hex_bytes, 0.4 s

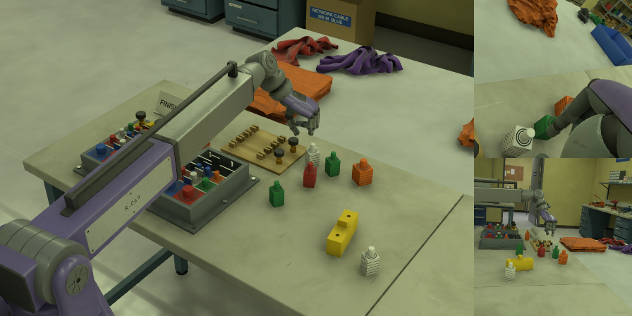R 150 995 1525, 0 100 -1, 100 0 -10, 7, tips 15 29 121, 15 67 123, 6 36 87, -9 31 78, -18 32 70. Base. Camera 1115, -2 58 82, 100 3 0

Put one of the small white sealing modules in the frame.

8578E99188058027D4ECF800800800800800800800800800800800800800800800800800800
